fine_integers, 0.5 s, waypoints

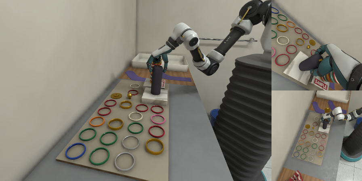R 484 -366 196, 0 0 -100, 75 -66 0, 58, tips 14 9 125, 24 82 125, 6 82 126, -10 41 59, -22 40 53. Base. Camera 982 185 438, -49 -75 -45, -84 54 2
48408,-36564,19643,-28637,-12915,18,5803,1429,901,12465,2401,8247,12541,631,8161,12562,-971,4057,5888,-2177,3973,5329,0,0,0

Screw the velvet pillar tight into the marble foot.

48389,-36500,19709,-18487,-25438,129,6455,1431,635,12464,2399,8672,12530,630,8661,12562,-970,4055,6478,-2109,3959,5861,-6,-2,-4
